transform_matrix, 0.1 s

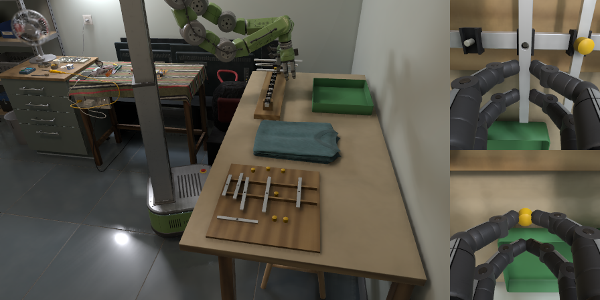R 615 -142 163, 17 -7 -98, 35 94 0, 10, tips 18 -12 146, 18 14 146, -18 6 146, -18 -4 147. L 640 73 116, -2 1 -100, 38 92 0, 7, tips 19 11 146, 18 -12 147, -18 -12 147, -18 11 147. Base. Camera 25 -1757 827, 12 83 -54, 98 -17 -4
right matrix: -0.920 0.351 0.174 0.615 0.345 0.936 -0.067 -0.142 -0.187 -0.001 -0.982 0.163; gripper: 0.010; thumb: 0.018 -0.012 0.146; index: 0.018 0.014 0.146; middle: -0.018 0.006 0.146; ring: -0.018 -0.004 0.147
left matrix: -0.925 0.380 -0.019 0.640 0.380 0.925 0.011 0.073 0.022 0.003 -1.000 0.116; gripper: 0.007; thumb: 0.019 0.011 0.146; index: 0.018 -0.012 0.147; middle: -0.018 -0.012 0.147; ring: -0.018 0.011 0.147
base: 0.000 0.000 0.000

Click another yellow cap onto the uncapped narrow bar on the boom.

right matrix: -0.920 0.351 0.174 0.615 0.345 0.936 -0.067 -0.142 -0.186 -0.001 -0.983 0.163; gripper: 0.000; thumb: 0.018 -0.002 0.141; index: 0.018 -0.002 0.139; middle: -0.018 -0.011 0.138; ring: -0.018 0.013 0.138
left matrix: -0.925 0.380 -0.019 0.640 0.380 0.925 0.010 0.072 0.022 0.002 -1.000 0.104; gripper: 0.000; thumb: 0.019 -0.001 0.141; index: 0.018 0.006 0.139; middle: -0.018 0.005 0.140; ring: -0.018 -0.005 0.139
